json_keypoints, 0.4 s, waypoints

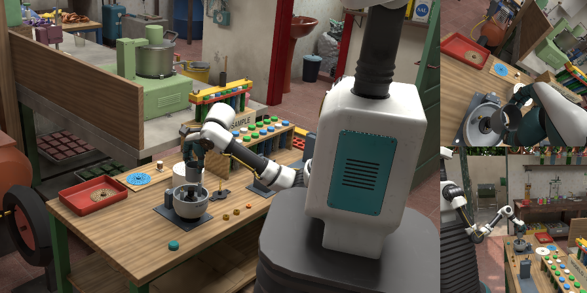R 437 -378 196, 1 -1 -100, 74 -68 2, 45, tips 15 16 124, 24 76 126, 6 75 125, -10 40 61, -21 39 55. Base. Camera 45 845 881, 22 -87 -43, -96 -27 6
{"arm": {"points": [435.4, -376.4, 315.9, 413.1, -355.9, 195.4, 460.8, -399.6, 196.5], "thumb": [14.7, 16.0, 124.4], "index": [24.0, 76.2, 125.7], "middle": [5.8, 75.1, 125.3], "ring": [-9.7, 39.6, 60.6], "little": [-21.0, 39.4, 54.7]}, "base": [0.0, 0.0, 0.000]}

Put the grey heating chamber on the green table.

{"arm": {"points": [393.9, -431.8, 314.3, 376.4, -416.0, 194.0, 413.4, -449.9, 194.6], "thumb": [15.9, 34.5, 121.4], "index": [23.0, 67.2, 124.4], "middle": [6.0, 67.1, 123.3], "ring": [-9.8, 40.2, 57.9], "little": [-21.1, 40.4, 52.3]}, "base": [-0.1, 0.2, 0.000]}
